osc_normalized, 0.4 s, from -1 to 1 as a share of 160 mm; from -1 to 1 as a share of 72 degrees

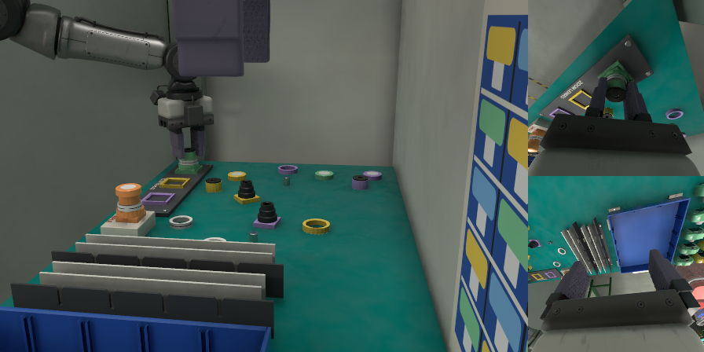R 385 -229 280, 0 0 -100, 0 -100 0, 94. L 156 390 52, 0 0 -100, 76 65 0, 29. Base. Camera 467 -595 302, -15 95 -29, 99 16 -1

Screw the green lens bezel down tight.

[0.000, 0.000, 0.000, 0.000, 0.000, 0.000, -1.00, -0.001, 0.001, -0.011, 0.001, 0.000, -0.563, 0.60, 0.000, 0.000, 0.000]
